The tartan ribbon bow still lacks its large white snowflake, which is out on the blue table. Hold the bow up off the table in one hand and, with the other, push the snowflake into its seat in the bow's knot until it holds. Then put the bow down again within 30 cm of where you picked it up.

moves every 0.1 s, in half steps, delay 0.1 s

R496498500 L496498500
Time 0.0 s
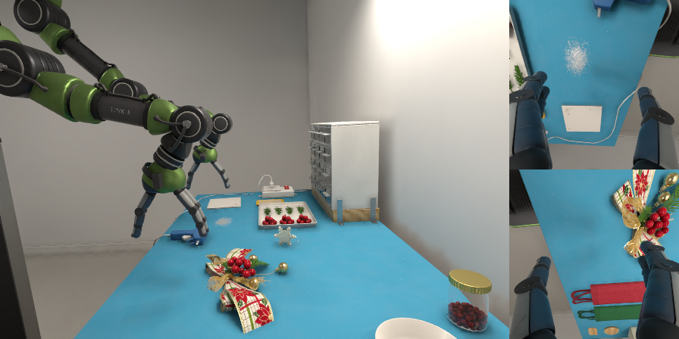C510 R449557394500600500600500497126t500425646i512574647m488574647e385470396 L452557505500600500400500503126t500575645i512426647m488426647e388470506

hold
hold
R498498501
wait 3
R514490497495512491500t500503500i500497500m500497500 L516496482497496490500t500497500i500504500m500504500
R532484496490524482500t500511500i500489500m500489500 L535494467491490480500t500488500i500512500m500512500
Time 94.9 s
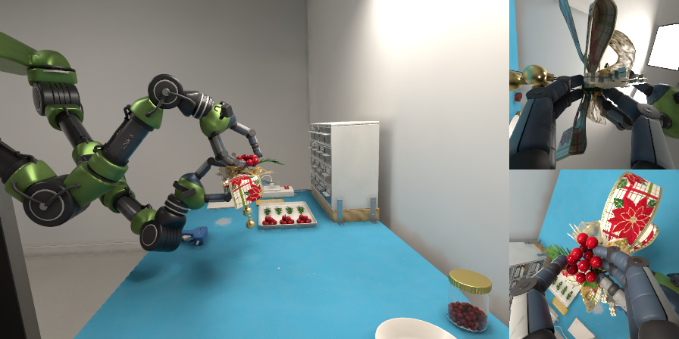C510 R490524416547588494426536443040t500452645i512508645m488512648e385538404 L484532421594468515466407513026t500521644i512478646m488478646e378530461

hold
hold
hold
L494496506
hold
L494494506
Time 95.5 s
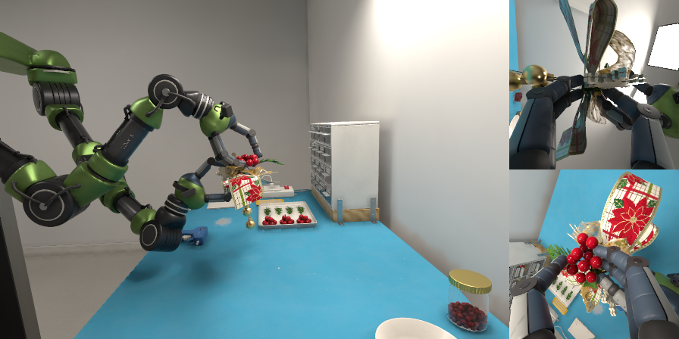C510 R490524416547588494426536443040t500453645i512508645m488512648e385538404 L484532421594468515466407513026t500521644i512478646m488478646e377530461

Rt500512499m500490496
Rt500513499i500495498
Rt500514499i500494498m500488495 L496496505
hold
hold
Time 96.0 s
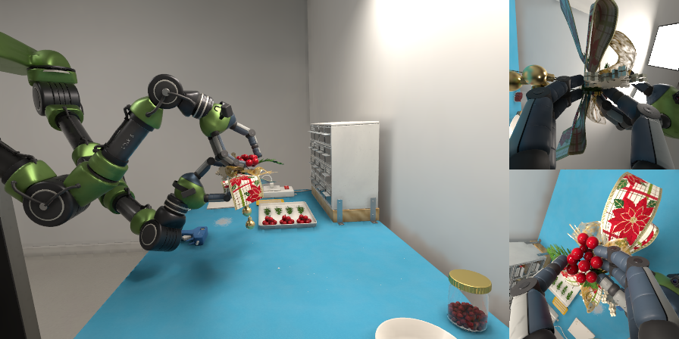C510 R490524416547588494426536443040t500453645i512508645m488512648e385538404 L484532421594468515467407513026t500521644i512478646m488478646e377531462

L496494505501498502500
L496494505504498503500
L496494505505498504500
L497494504506500506500
hold
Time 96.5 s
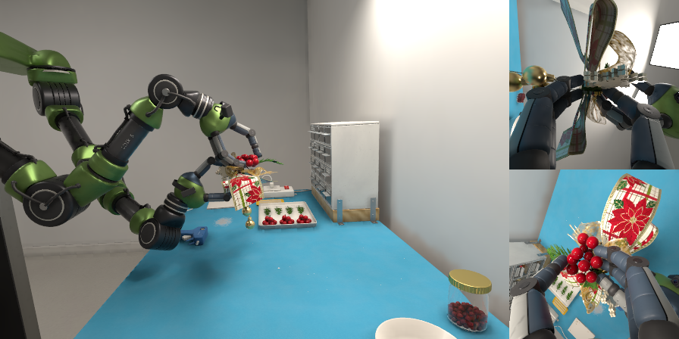C510 R490524416547588494426536443040t500453645i512508646m488512648e385538404 L484532421594470515468406511026t500521644i512478646m488478646e376533463

hold
hold
hold
hold
L497496504501498502500
L497496504502498504500
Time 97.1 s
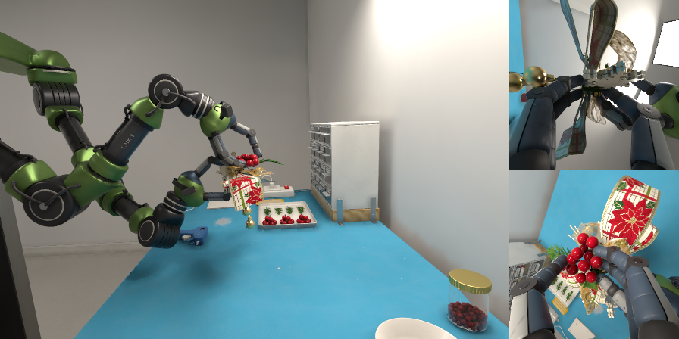C510 R490524416547588494426536443040t500453645i512508646m488511648e385538404 L484532421595472514470405509026t500521644i512478646m488478646e374536464

L496494502504498507500
L496496502504500507500
L497496504
hold
Rt500512500i500495498m500490496 L499496503
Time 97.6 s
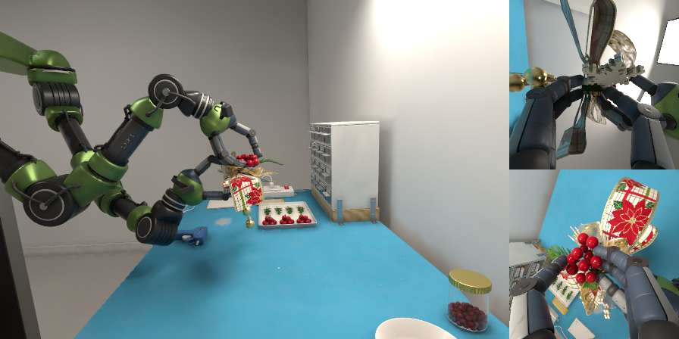C510 R490524416547588494426536443040t500453645i512508646m488511647e385538404 L484531421596475514474404507025t500520644i512478646m488478646e372538465

Rt500513500i500494498m500489496
Rt500514499
hold
Ri500494497
Lt500489496i500511497m500512497
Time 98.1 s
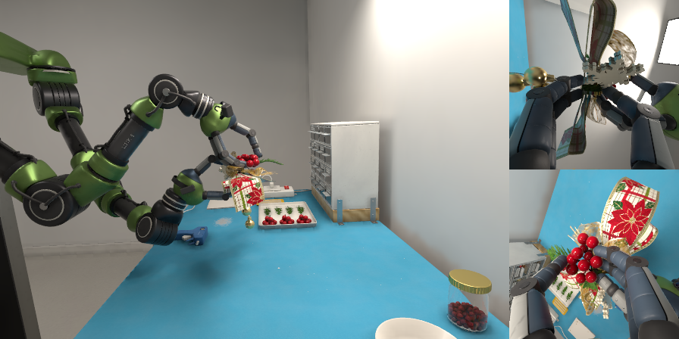C510 R490524416547588494426536443040t500453645i512508646m488511647e385538404 L484531421596475514474404507025t500520644i512478646m488478646e372538466

L495498503t500496499i500505499m500505499
Lt500504501i500498500m500498500
L494498501t500507501i500496500m500496500
Rt500512500i500495498m500490496 L494498501t500507501i500496500m500496500
Rt500513500m500489496 Lt500507501i500497500m500497500
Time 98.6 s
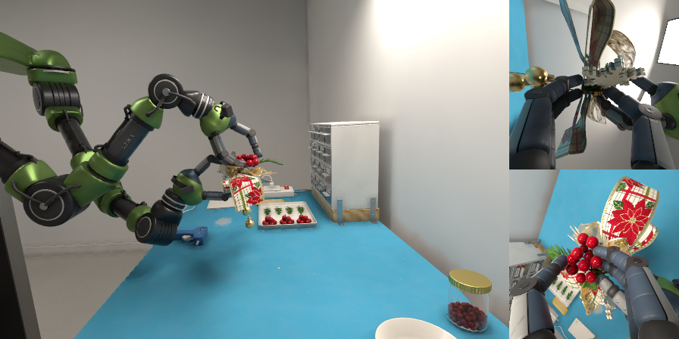C510 R490524416547588494426536443039t500453645i512508646m488511647e385538404 L484531421596475514474404507031t500523645i512475647m488475647e371539466

Rt500512500m500490496 Lt500507501m500499500
Rt500510500i500497499m500491497 Lt500506501
hold
Lt500499500
Lt500497500
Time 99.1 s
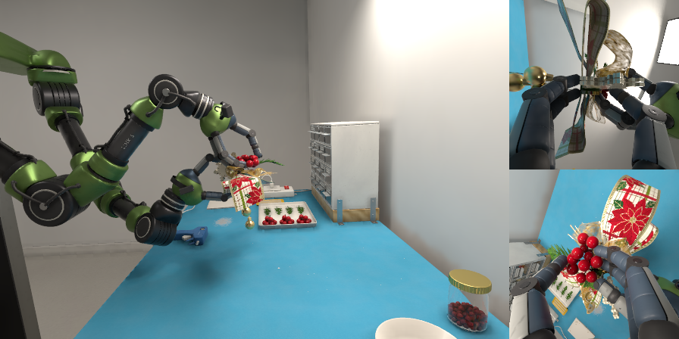C510 R490525416547588494426536443040t500453645i512508646m488512648e385538404 L484531421596475514474404507041t500531646i512473647m488473647e371539466

hold
L498500501
Li500501500
Lt500498500
hold
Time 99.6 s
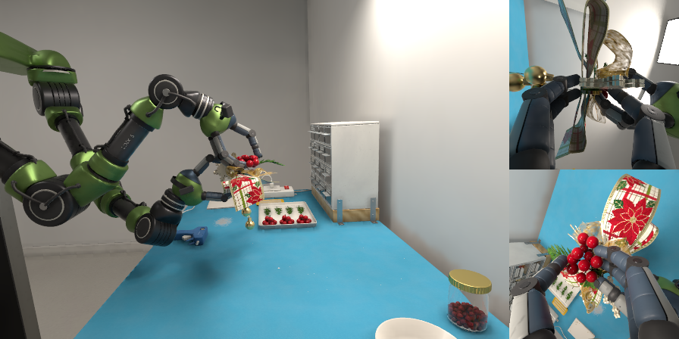C510 R490525416547588494426536443040t500453645i512508646m488512648e385538404 L484532420596475514474404507039t500529646i512473647m488473647e371539466

hold
Lt500498499
hold
Lt500498499
L496498502t500501500i500497500m500498500
